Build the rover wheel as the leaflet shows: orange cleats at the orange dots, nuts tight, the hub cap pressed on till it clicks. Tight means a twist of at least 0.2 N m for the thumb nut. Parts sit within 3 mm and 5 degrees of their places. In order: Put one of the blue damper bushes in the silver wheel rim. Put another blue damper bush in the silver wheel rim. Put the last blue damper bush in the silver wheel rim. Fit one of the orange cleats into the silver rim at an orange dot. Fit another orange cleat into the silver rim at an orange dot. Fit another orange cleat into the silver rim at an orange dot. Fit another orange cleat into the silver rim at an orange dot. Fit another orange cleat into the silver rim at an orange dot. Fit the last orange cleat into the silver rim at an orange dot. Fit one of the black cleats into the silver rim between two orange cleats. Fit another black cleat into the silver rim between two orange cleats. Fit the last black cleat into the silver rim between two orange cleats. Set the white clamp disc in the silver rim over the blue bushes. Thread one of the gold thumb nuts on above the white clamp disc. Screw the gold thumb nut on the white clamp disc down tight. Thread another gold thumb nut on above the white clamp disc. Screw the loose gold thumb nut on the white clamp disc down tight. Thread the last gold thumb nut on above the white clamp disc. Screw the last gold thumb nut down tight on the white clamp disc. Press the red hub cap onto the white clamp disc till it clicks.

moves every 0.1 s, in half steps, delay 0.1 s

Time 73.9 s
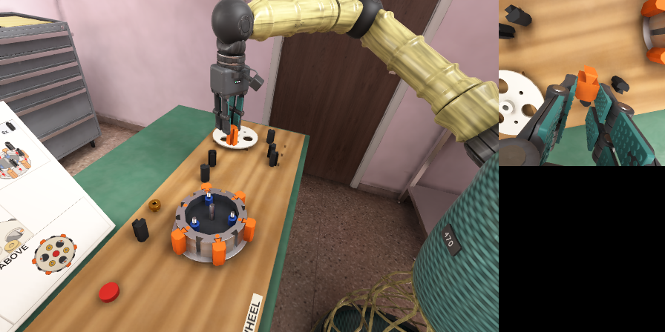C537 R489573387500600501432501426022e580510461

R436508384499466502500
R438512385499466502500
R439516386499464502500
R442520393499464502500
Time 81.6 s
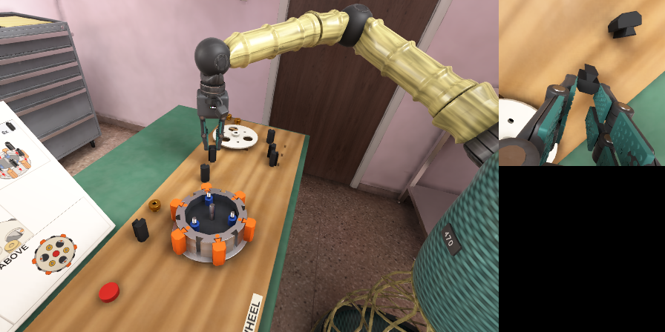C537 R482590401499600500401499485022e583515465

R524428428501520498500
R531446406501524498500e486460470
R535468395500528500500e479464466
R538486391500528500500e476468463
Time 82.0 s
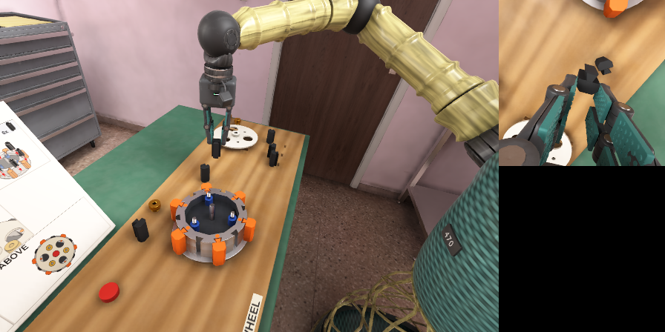C537 R488578382500600501400500503022e580505459

R537502400498528499500
R531514413498524499500
R521522440498518499500
R513524468498512499500
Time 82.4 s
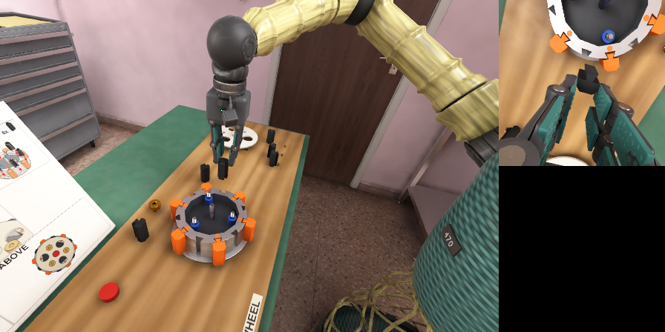C537 R495580364500600501402500521022e575501451

R506518487
hold
R500502500
hold
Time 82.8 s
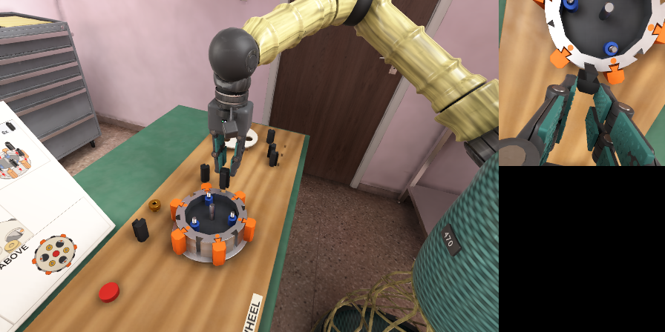C537 R496582362500600500403500523022e574501451

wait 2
R500502500
R500506500
R500510500
R500510500
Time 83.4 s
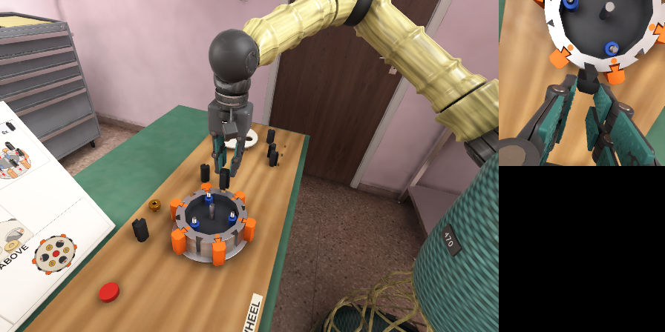C537 R496583362500600500403500523022e574502451

R501510498
R501510498
hold
R500502500
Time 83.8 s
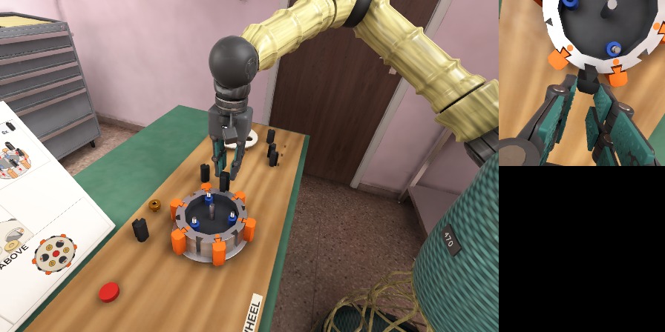C537 R496585362500600500403500523022e573503451

hold
hold
R499516497
R499532497
R500540500
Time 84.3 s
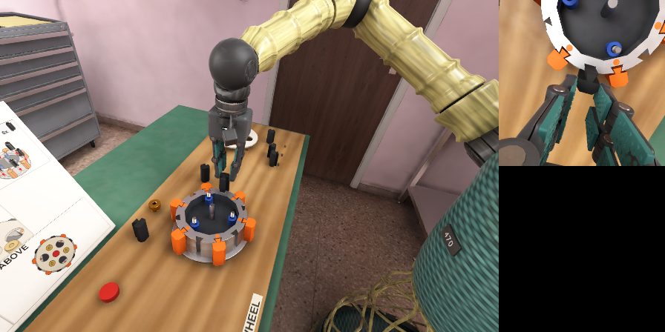C537 R496587362500600500403500523022e573503451

R502538501
R501530498
R499518497500500500510
R501508498500502500507
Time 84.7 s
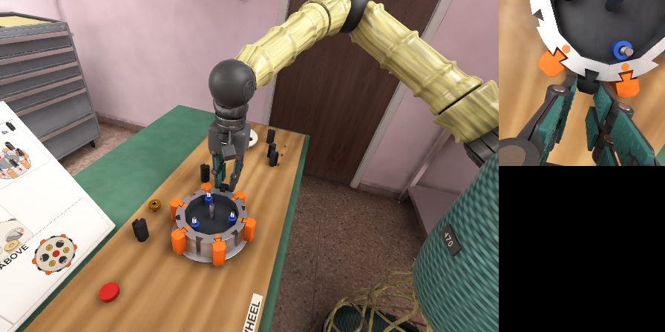C537 R496596362500600500403500523022e570507451

hold
hold
R500500500
hold
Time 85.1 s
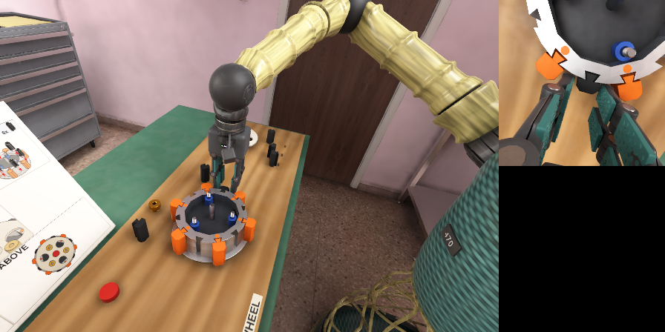C537 R496596362500600500403500524029e571507451

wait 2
R500480500
R505460508500500500513
R523458538
R544470573502502501500
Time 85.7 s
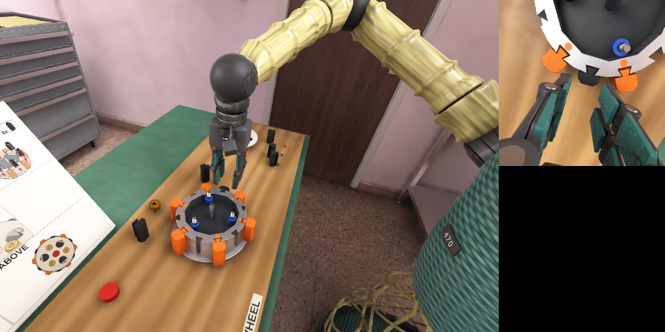C537 R497591364500600500403500524041e572505452

R557484597500504500500
R561492602e596520577
R563500603501504498500e598528573
R562504605501504498500
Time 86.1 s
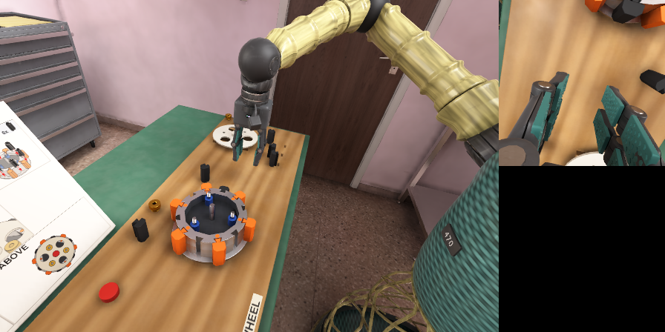C537 R511588387499600500404500526042e596508470

R562506605
R561508602501504498500
R556510594
R550512581501502498500
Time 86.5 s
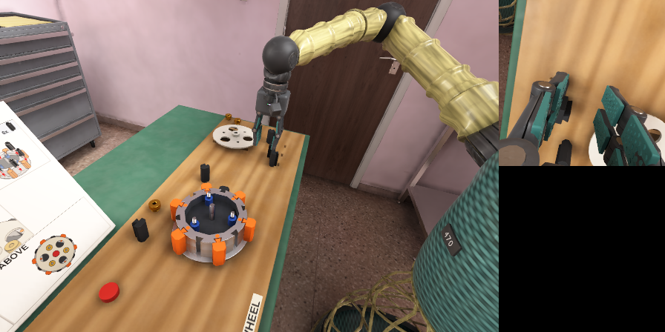C537 R523589408500600499404500529042e614513480

R537512558501502498500
R521512534
R508508514
hold
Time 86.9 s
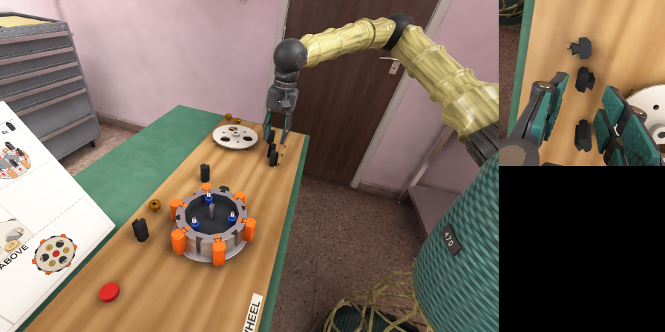C537 R530592419500600499404500530042e629520486

hold
hold
R500512500500498500500
R499526502500496500500
R500526500500496500500
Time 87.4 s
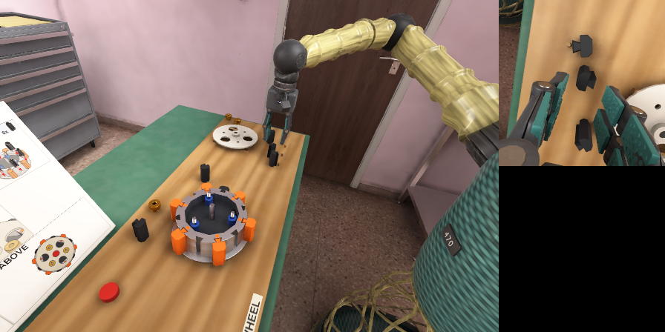C537 R530594419500600500404500529042e629521486

R501518498
R501508498
hold
hold
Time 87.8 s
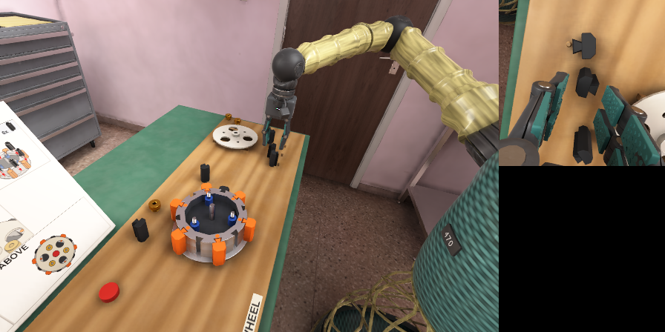C537 R530597419500600500404500527042e628521486

R500500500500500500460
R498500499500500500460
R498500499502500501460
hold
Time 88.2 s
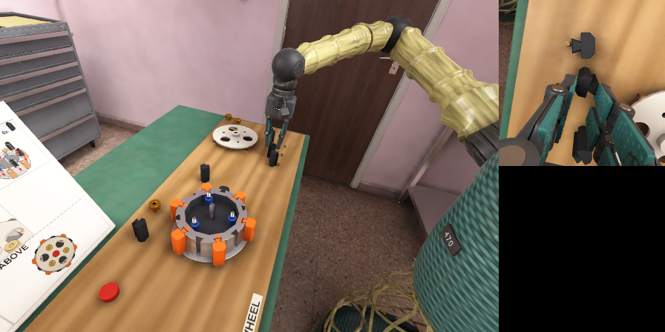C537 R530597419500600500404500527021e628521486

R501498498500500500500
hold
hold
hold
R499480497e502500501
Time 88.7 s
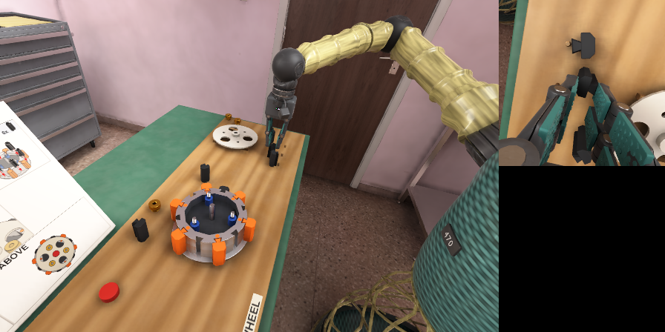C537 R530597419500600500404500527020e628521486

R498456496500502500500e503494499
R491428485500516500500
R480410468500534500500
R469406448501548498500
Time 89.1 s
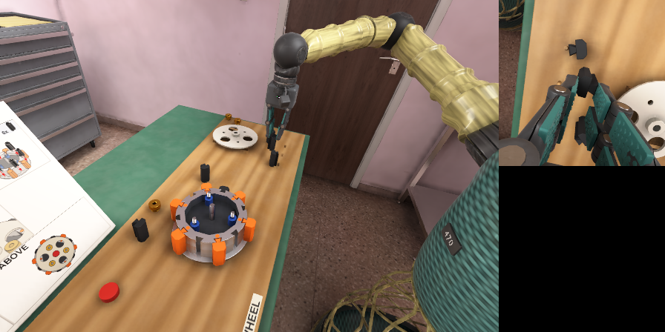C537 R528586417499600500407500536020e628519486

R458412431501558498500
R450424421500566500500
R446434414500570500500
R444444408500570500500
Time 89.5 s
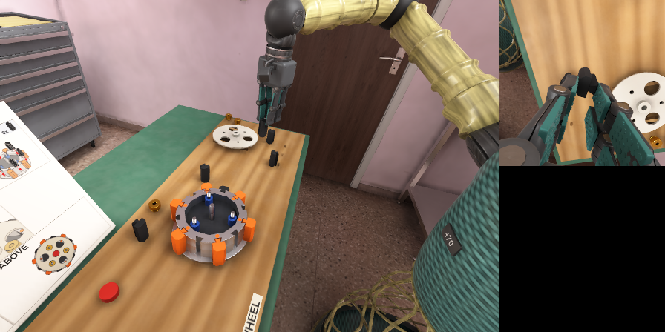C537 R519567402500600500433500574020e616503476

R440454403500570500500
R440464401501572503500e424440422
R438472400501574503500
R438480400499574502500
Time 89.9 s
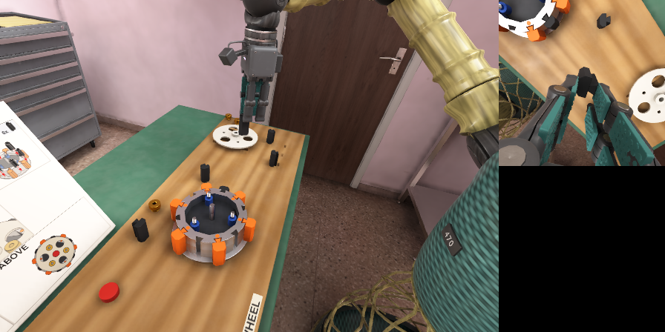C537 R504557378500600501488499599020e595484455

R436486398500574500500
R435496397500576500500
R436504396501576503500
R436514398501576503500
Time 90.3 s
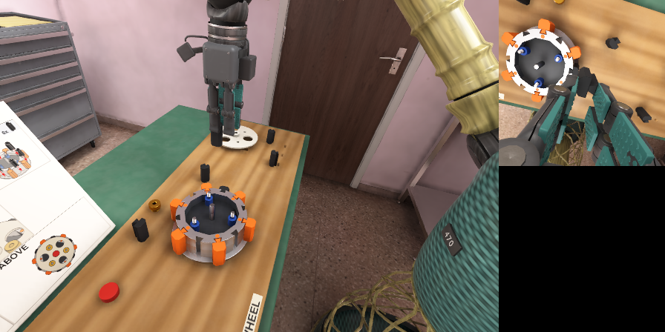C537 R491556358501600500538499593020e583475437

R440526401501576503500
R441544406499576502500
R446560414499574502500
R456576435501564503500
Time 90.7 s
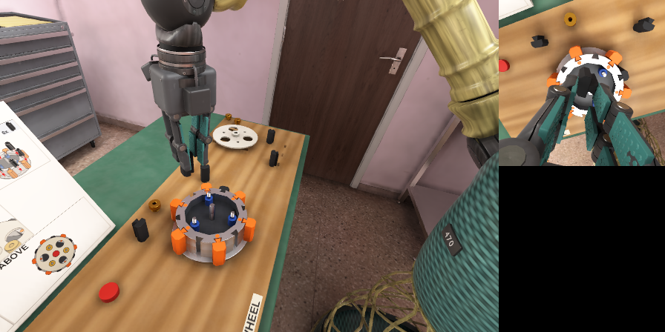C537 R478563336501600500582499557020e568470412

R469582455501550503500
R486570477499528502500
R494552494499510502500
R500530500
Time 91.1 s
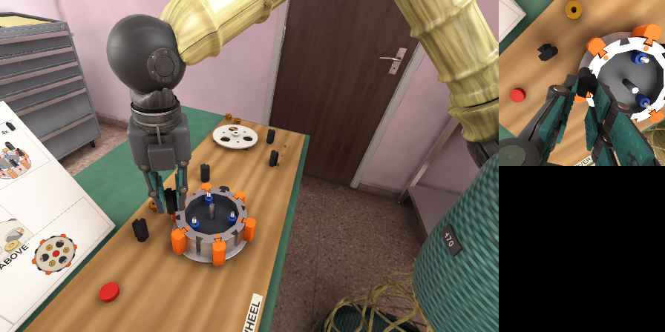C537 R472578327501600500596499529020e559473397

R502514501
hold
hold
hold
R500500500
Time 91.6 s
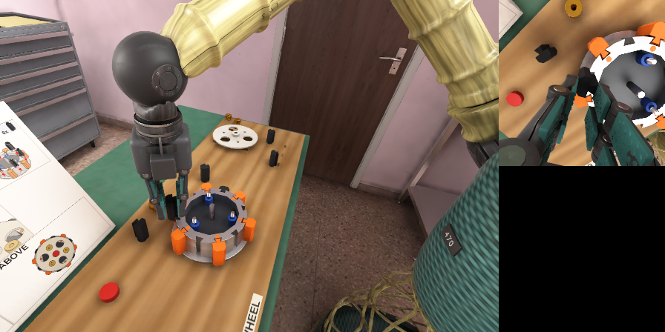C537 R472581327500600500596500529020e557474397

hold
R500504500
R501508498
R501508498
R500508500
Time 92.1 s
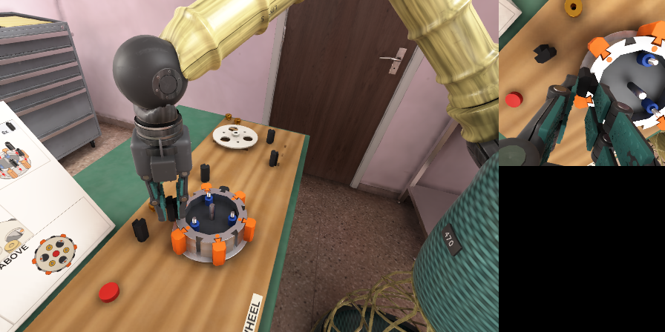C537 R472583327500600500596500529020e557475397

R500508500
R500508500
R500506500
R500506500
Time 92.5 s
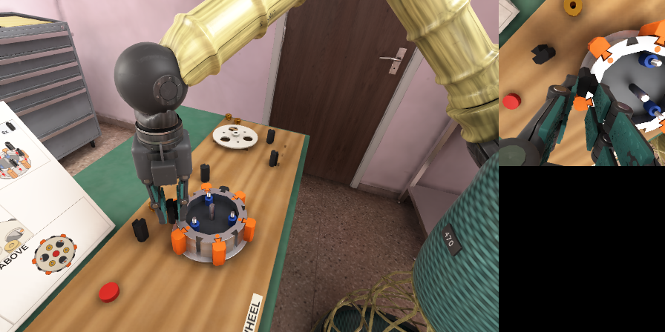C537 R472584327500600500596500529020e556476397

hold
hold
hold
R501512498
R501526498
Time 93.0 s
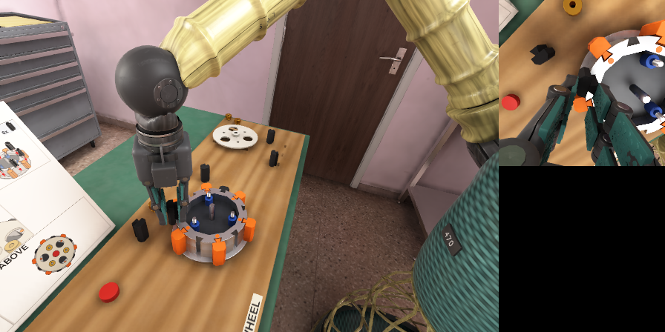C537 R472585327500600500596500529020e556476397

R500532500
R500530500
R502522501
R502516501500500500510
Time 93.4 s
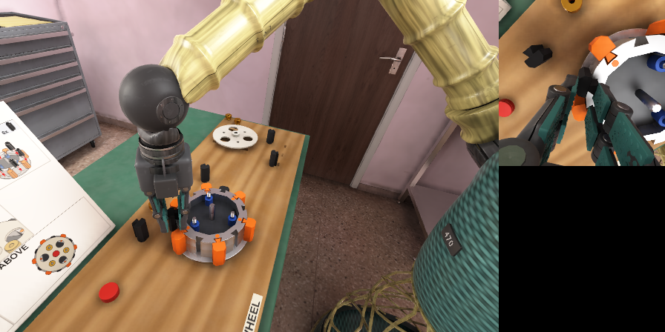C537 R472591327500600500596500529020e554478396

R500508500500500500507
hold
hold
hold
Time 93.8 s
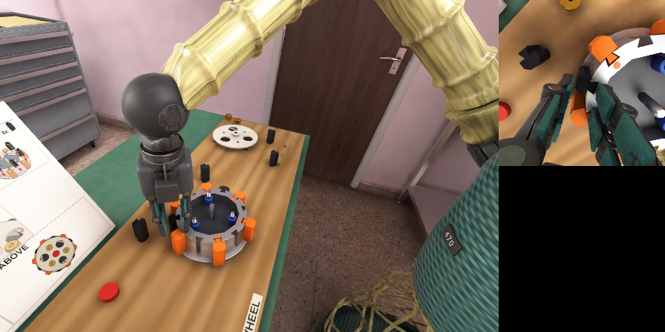C537 R472593327500600500596500529028e553479396

hold
R501490498
R501480498
hold
R500498500
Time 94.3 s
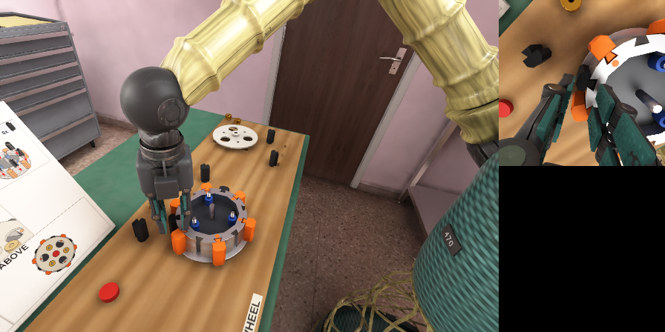C537 R472591327500600500596500529028e554478396

R497504501500500500472
hold
hold
hold
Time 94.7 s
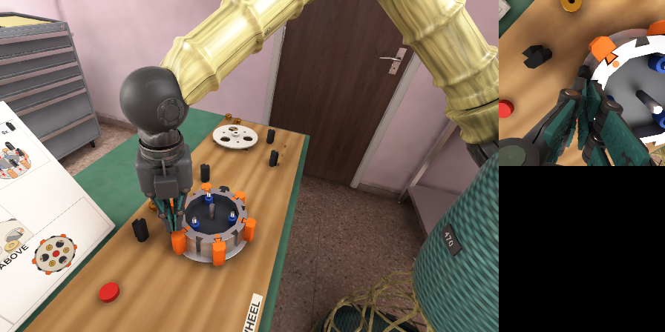C537 R472591327500600500596500529000e554478396

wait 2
R501502498
R501506498
R500510500
R502512501
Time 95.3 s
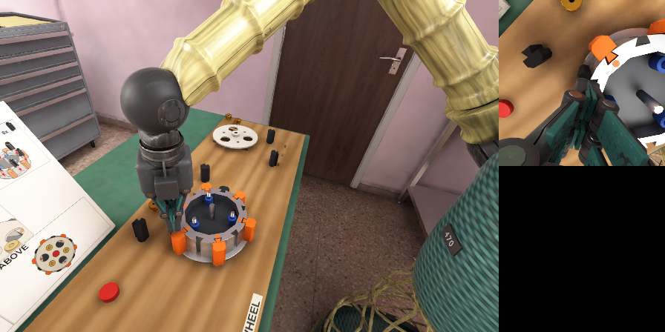C537 R472592327500600500596500529000e554478396

R502510501
R500510500
R501508498
hold
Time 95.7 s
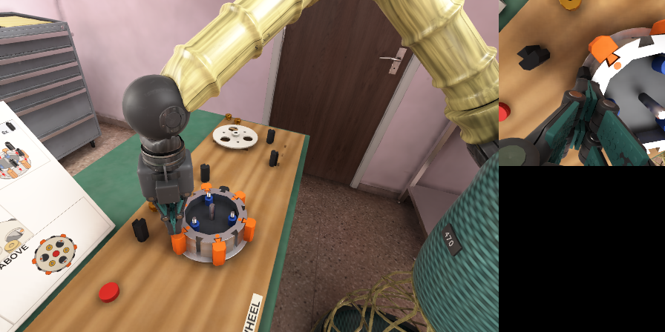C537 R472594327500600500596500529000e553479396

hold
R501488498
R496468500500496500500
R480460502500472500500
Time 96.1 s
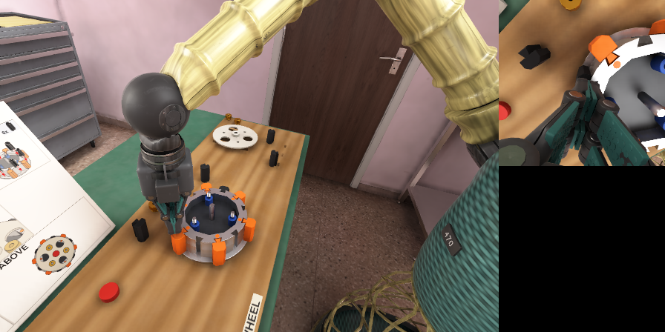C537 R472591327500600500595500530000e554478396

R462468504500448500540
R438488508498428499540
R425504510498418499540
R429516507500420500522
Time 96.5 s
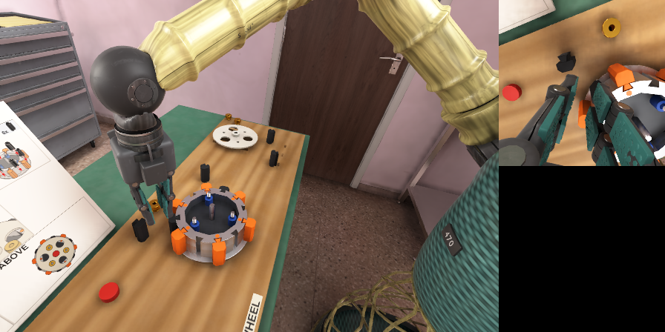C537 R460587329501600500569500572041e548489401

R442522506499430502500
R462522504499450502500
R479520503501472503500
R493512500501488503500
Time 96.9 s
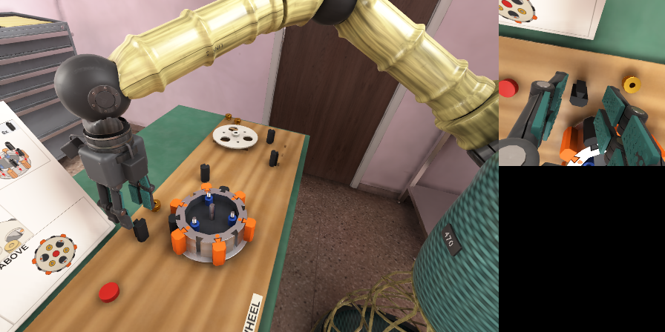C537 R451591330500600500536500593043e542500401

hold
R500500500
R500500500500500500500
hold
R501502498
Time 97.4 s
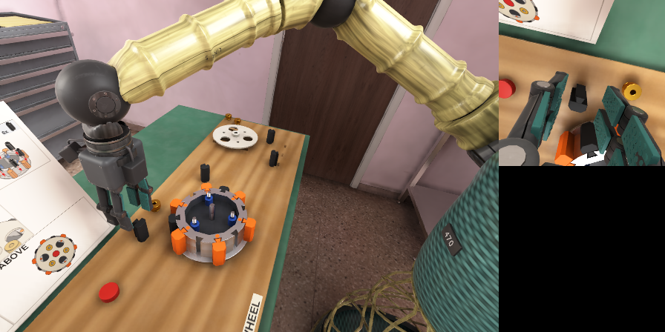C537 R451592330500600500535500594043e542500402

R501512498500502500500
R501524498500504500500
R501526498
R502520501
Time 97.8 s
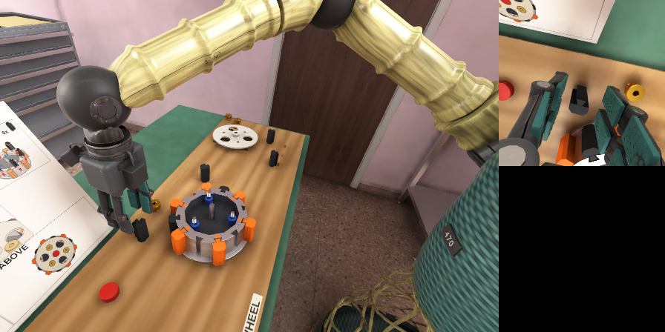C537 R451595330500600500536500593043e541501401

R502510501
hold
hold
R500500500500500500460
